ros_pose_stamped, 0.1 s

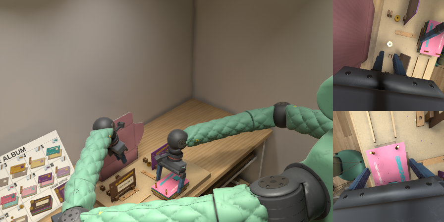R 672 230 880, -8 27 -96, 95 31 1, 110. L 830 372 967, 11 -33 -94, -95 -31 0, 25. Camera -368 818 1942, 75 -42 -51, -50 -87 -2
right_pose: {position: {x: 0.6721, y: 0.2297, z: 0.8803}, orientation: {x: -0.581, y: -0.801, z: -0.089, w: 0.113}}
right_gripper: {position: 0.1100}
left_pose: {position: {x: 0.8297, y: 0.3721, z: 0.9671}, orientation: {x: 0.795, y: -0.580, z: 0.142, w: 0.102}}
left_gripper: {position: 0.0255}

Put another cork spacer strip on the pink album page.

right_pose: {position: {x: 0.6727, y: 0.2298, z: 0.8876}, orientation: {x: -0.581, y: -0.801, z: -0.089, w: 0.113}}
left_pose: {position: {x: 0.8298, y: 0.3722, z: 0.9670}, orientation: {x: 0.795, y: -0.580, z: 0.142, w: 0.102}}
